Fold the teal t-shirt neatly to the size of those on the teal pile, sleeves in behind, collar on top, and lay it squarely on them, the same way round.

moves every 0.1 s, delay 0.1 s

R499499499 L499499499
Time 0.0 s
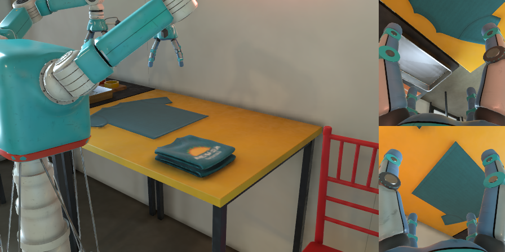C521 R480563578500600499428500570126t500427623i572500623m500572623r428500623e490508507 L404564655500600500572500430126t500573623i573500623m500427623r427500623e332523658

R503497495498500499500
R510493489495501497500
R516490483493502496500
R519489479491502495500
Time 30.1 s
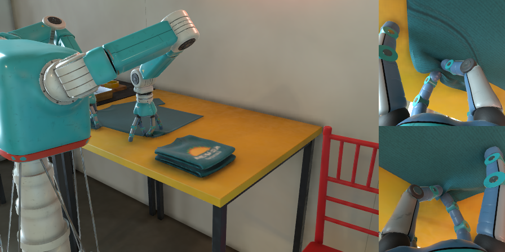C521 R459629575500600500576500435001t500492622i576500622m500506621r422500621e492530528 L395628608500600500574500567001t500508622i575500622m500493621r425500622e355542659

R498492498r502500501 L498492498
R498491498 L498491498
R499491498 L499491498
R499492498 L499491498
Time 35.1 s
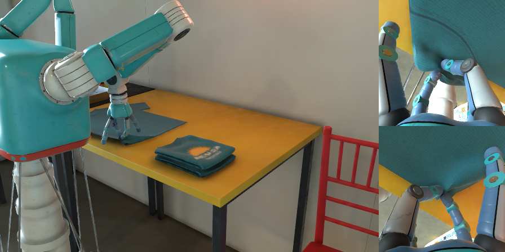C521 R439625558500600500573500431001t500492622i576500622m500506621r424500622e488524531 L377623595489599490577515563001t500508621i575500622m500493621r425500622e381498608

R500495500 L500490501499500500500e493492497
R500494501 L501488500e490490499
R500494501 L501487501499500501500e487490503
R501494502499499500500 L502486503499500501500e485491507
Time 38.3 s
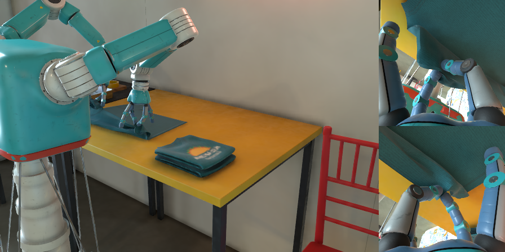C521 R451619575488599488575501434001t500492622i576500622m500506621r424500622e491529529 L399612623468589467564546561001t500507621i575500622m500493621r425500622e361517647

hold
hold
hold
hold
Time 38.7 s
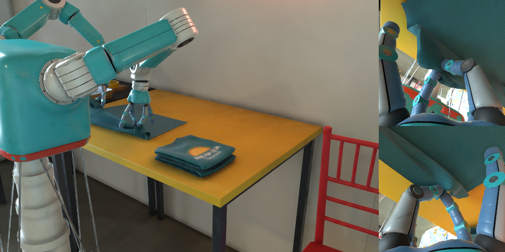C521 R451619575488599488575501434001t500492622i576500622m500506621r424500622e491529529 L399612623468589467564546561001t500507621i575500622m500493621r425500622e361517647

R500500499 L502502503499499501500
R500501500 L505506508498498502500
R500503500499500501500 L507509510498499503500
R500503500498499501500 L507510509498500503500
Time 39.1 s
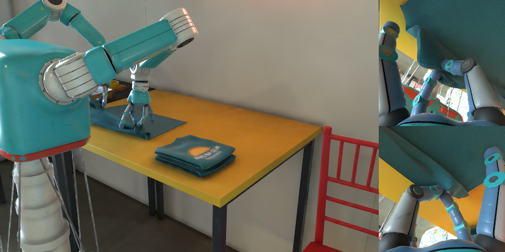C521 R452620575488599488575501434001t500492622i576500622m500506621r424500622e491530529 L400614625467588465562548562001t500507621i575500622m500493621r425500622e364521648

R500503500498499501500 L505511507497500502500
R500504501499500501500 L504512507
R500504500499500501500 L503511506499500501500
R500503499499500501500 L503510503
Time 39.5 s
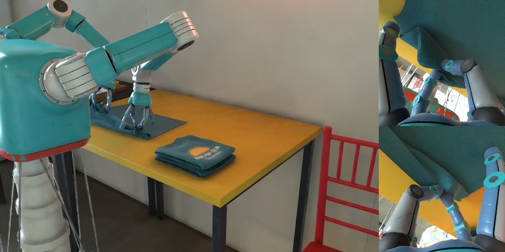C521 R452622576487598486576501435001t500492622i576500622m500506621r424500622e492532530 L403619628464585462561552560001t500507621i575500622m500493621r425500622e367527649

R500503499499500501500 L502509501
R500502500 L500507501
hold
hold
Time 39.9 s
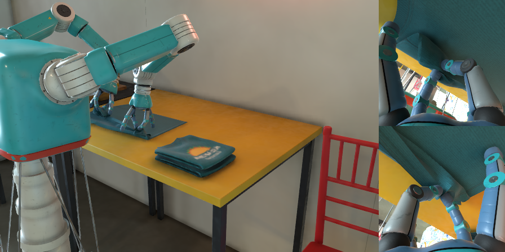C521 R452624576485598484576501435001t500492622i576500622m500506621r424500622e492533531 L404623629463585462560553560001t500507621i575500622m500493621r425500622e368530649

hold
hold
hold
hold
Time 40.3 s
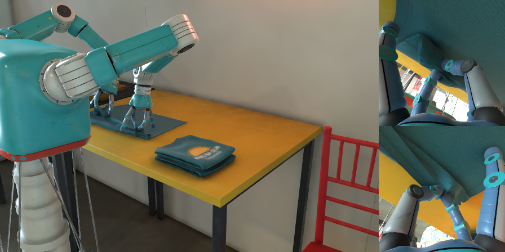C521 R452624576485598484576501435001t500492622i576500622m500506621r424500622e492533531 L404623629463585462560553560001t500507621i575500622m500493621r425500622e368530649

hold
hold
hold
hold
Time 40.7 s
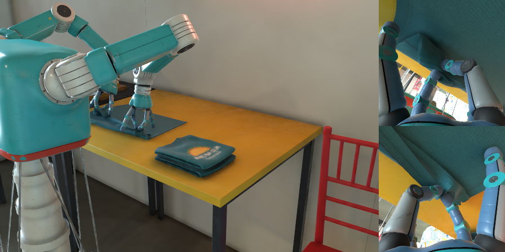C521 R452624576485598485576501435001t500492622i576500622m500506621r424500622e492533531 L404623629463585462560553560001t500507621i575500622m500493621r425500622e368530649

hold
hold
hold
hold
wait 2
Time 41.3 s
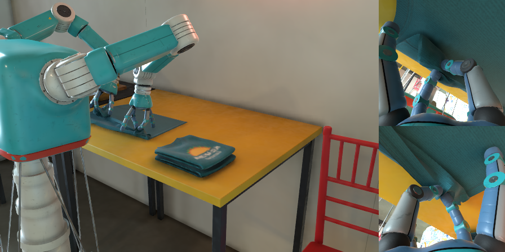C521 R452624576485598485576501435001t500492622i576500622m500506621r424500622e492533531 L404623629463585462560553560001t500507621i575500622m500493621r425500622e368530649

hold
hold
hold
hold
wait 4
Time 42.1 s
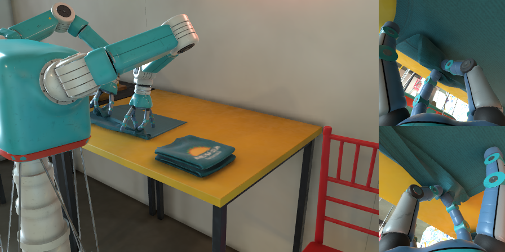C521 R452624576485598485576501435001t500492622i576500622m500506621r424500622e492533531 L404623629463585462560553560001t500507621i575500622m500493621r425500622e368530649

hold
hold
hold
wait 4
R499499498 L499499499
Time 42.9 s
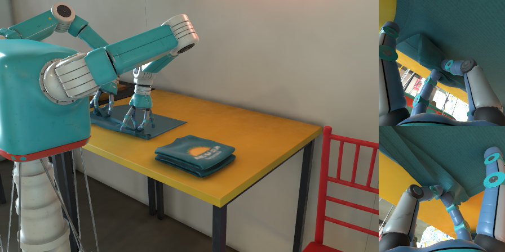C521 R452624576485598485576501435001t500492622i576500622m500506621r424500622e492533531 L404623629463585462560553560001t500507621i575500622m500493621r425500622e368530649

R498499497 L498500497
R498499497 L497500496
R498499496 L497499496
R498499496 L496499496
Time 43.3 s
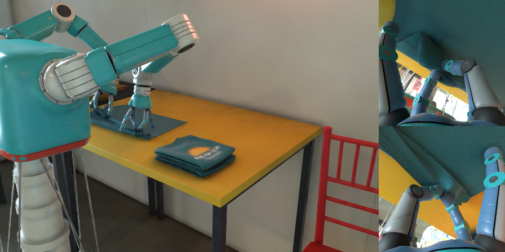C521 R451624575485598484576501435001t500492622i576500622m500506621r424500622e492533530 L403624628463585462560553560001t500507621i575500622m500493621r425500622e368529649

R498499496 L496499495
R498499496 L497499496
L498499497
R499499498 L498499498
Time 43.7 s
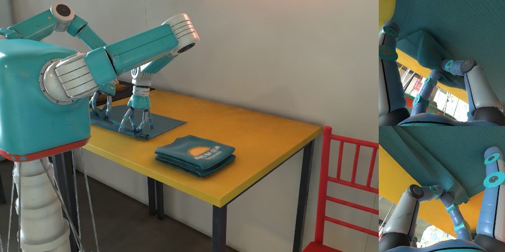C521 R451624573485598485576501435001t500492622i576500622m500506621r424500622e492533530 L402624627463585462560553560001t500507621i575500622m500493621r425500622e368529649

hold
hold
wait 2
Rt500505497i502500499m500493496r499500499 L500499500501500499500t500496498i502500499m500507496r499500500
R500498500t500495500i509500495m500504500r491500495 L501498501t500506500i509500496m500496499r491500496
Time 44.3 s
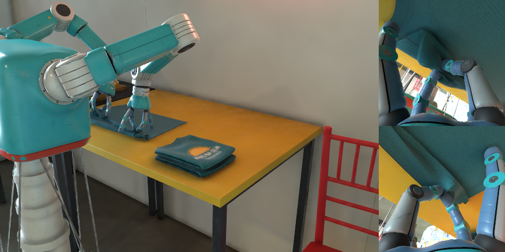C521 R451624573485598485576501435001t500492622i576500622m500506621r424500622e492533530 L401624627464585462561552560001t500507621i575500622m500493621r425500622e367529649

Rt500482501i515500491m500518502r486500492 L501498502501500499500t500518502i516500491m500483502r487500493
R500498500501499499500t500478501m500524502r485500491 L502498502502500498500t500522502i515500491m500477503r486500491
R500498501i510500493r487500491 L502498502502500498500t500517501i513500490r489500492
R500498501501500499500i507500494r491500493 L502498503502500498500i507500494m500489501r490500492
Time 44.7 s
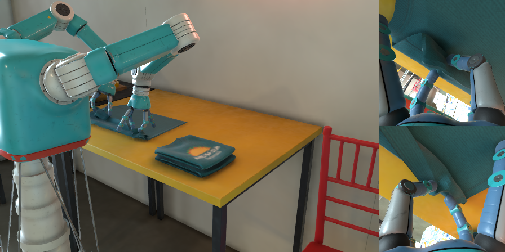C521 R451624574486598485576501435035t500474623i589500614m500522623r411500614e492532530 L402624628466587464562550561035t500526623i590500613m500477623r412500615e367528649

R500498501i506500495 L502499503503500498500
R500498500502500499500 L502498503503500498500
R500498500 L502498503502500498500i502500498
R501498500501500499500 L501498503502500498500
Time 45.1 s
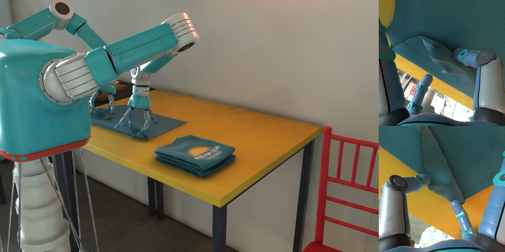C521 R451624574487598487576501435048t500469623i596500609m500530623r404500609e492532530 L404624629468589467563546563047t500531623i593500612m500470623r404500609e367527649

R501498501501500499500 L501499503503500498500i502500498
R500498501501500499500 L502498503503500498500i504500496
R500498500501500499500 L502498502502500498500e496502503
R500498500501500499500 L502498502502500498500e494504505
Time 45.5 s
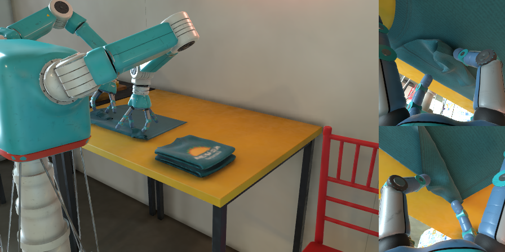C521 R452623575489599488576501435048t500469623i596500608m500530623r404500609e492531530 L405623631471591470564542564048t500531623i592500613m500470623r404500608e366526649

L501499502e498502502
R500498500 L501498501501500499500e499499500
hold
hold
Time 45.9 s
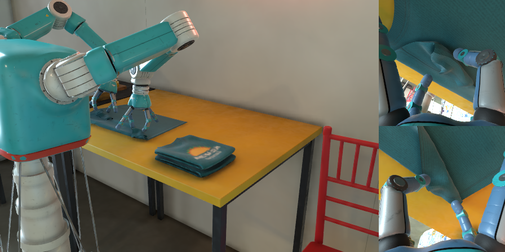C521 R452623575489599489576501435048t500469623i596500608m500530623r404500609e492531530 L406623631473592472565539565048t500531623i592500612m500470623r404500608e365526650

L499499500
hold
L499499499501500499500
R499497500 L500497496505499496500
R499495500 L500495492509499492500
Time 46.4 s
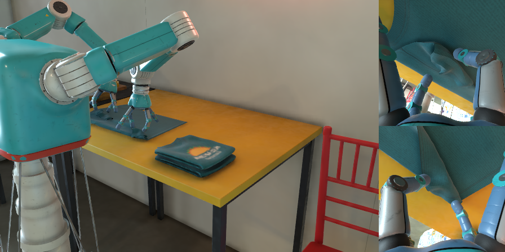C521 R452623575489599489576501435048t500469623i596500608m500530623r404500609e492531530 L405624632474593473566538565048t500531623i592500612m500470623r404500608e365525649

R498493500 L500494490511500490500
R498492500 L500495490512499490500e497479491
R498492501 L501495491511499491500e498483492
R498493501 L501495491511499490500e499484491
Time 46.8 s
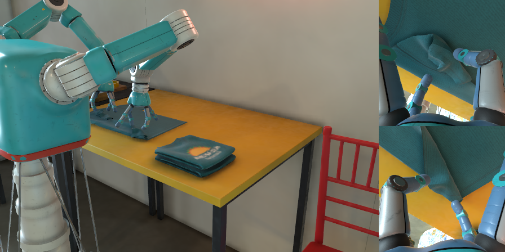C521 R452621575489599489576501435048t500469623i596500608m500530623r404500609e491529530 L406622628488599488569517571048t500531623i592500612m500469623r404500608e363516646

R498494500 L500495491511499490500e500484489
R498495500 L500495490512499490500e504484486
R498496500500500499500 L500495490512499490500e507485485
R498498500500499498500 L501496490511499491500e508488486
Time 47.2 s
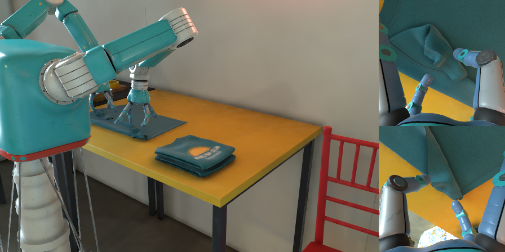C521 R451619576489599489576501435048t500469623i596500608m500530623r404500609e491529529 L406621625501600502569498572048t500531623i592500612m500469623r404500608e363511642

R498499500499499497500e494495506 L500500493508499493500e508495491
R498499501499499497500 L498504495506499494500e506501497
R497498502499499497500 L498505497505499495500e504506502
R496499501499499497500 L498506496505499495500e504510505
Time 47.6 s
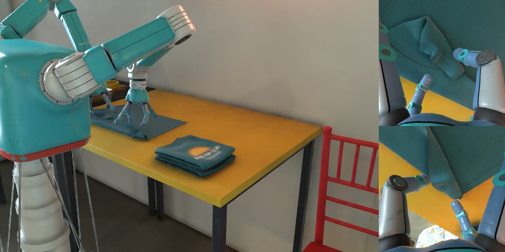C521 R450619576494599487577497436048t500469623i596500608m500530623r404500609e488527532 L406621622514598514567480572048t500531623i592500612m500469623r404500608e367509638

R496499501499498497500 L498506496505499495500e503512507
R497499501498498497500 L499505497505499495500e502513509
R497499501498498496500 L502503502e499512510
R496499502498499496500 L506501508e496508509
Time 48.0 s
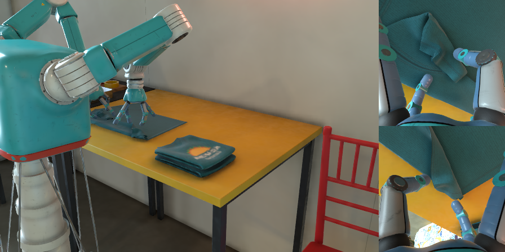C521 R449619577498599485578492438048t500469623i596500608m500530623r404500609e485526536 L406624621520596521564471571048t500531623i592500612m500469623r404500608e367513641

R496499501498499496500 L507500511e495506507
R496499501498498496500 L508499510e495506507
R496498502498498496500 L508498510e495506507
R495498502498498495500 L507498510e495506506
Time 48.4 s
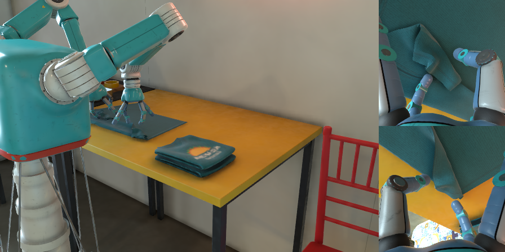C521 R448619578504598482579485441048t500469623i596500608m500530623r404500609e482525540 L410625625520596521564471571048t500531623i592500612m500469623r404500608e365516644

R495499501498498495500 L507498510e495507506
R496499501498498496500 L508498509e496506506
R496499502498498496500 L508498509
R495499502498498496500 L508499510
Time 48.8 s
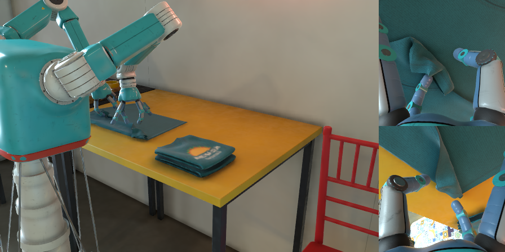C521 R447619579511597478580478444048t500469623i596500608m500530623r404500609e477525544 L413624630520596521564471571048t500531623i592500612m500469623r404500608e364518646

R495499501498498496500 L507499510
R496499501498498496500 L507499510
R496499501498498496500 L508498509
R496499502498498496500 L508498509
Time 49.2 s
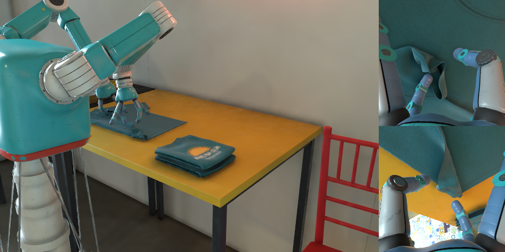C521 R445619580518595476580472447048t500469623i596500608m500530623r404500609e473525548 L417625634520596521564471571048t500531623i592500612m500469623r404500608e364519647

R496499501499498496500 L508499509
R496499501499498496500 L508499509
R497499501499499496500 L508498509e504501498
R497499501499499497500 L507497509
